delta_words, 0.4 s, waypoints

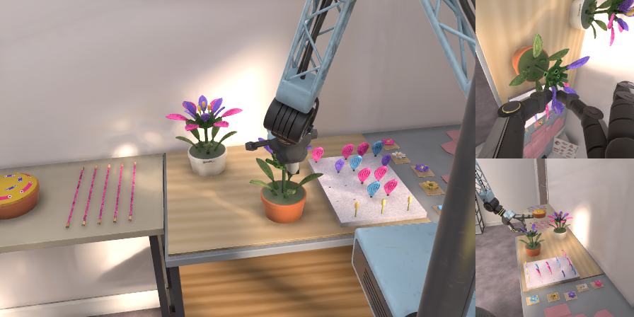R 113 621 1062, 8 71 70, -11 -69 71, 3, tips 0 -15 176, 30 116 164, 0 11 178, -30 122 159. Camera 864, -2 51 86, 100 3 0

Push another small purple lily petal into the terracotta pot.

R left 1 down 8 away 4 close 3t500501499i500505495m500498499r500500500
